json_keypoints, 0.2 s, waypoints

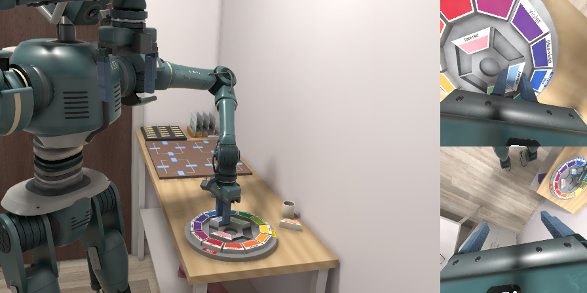R 336 -105 503, 0 0 -100, 0 100 0, 110. L 309 334 39, 0 -1 -100, -91 42 0, 26. Base. Camera 940 -722 683, -50 81 -32, 83 55 7
{"right": {"points": [336.4, -105.0, 623.4, 336.4, -170.0, 503.4, 336.5, -40.0, 503.4]}, "left": {"points": [310.0, 335.4, 158.7, 288.7, 343.8, 38.7, 330.2, 324.7, 38.7]}, "base": [0.0, 0.0, 0.000]}

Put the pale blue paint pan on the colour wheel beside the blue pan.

{"right": {"points": [336.5, -104.9, 623.5, 336.5, -170.0, 503.5, 336.5, -40.0, 503.4]}, "left": {"points": [310.0, 335.3, 152.7, 290.5, 342.9, 32.7, 328.4, 325.6, 32.7]}, "base": [-0.4, 0.0, 0.000]}
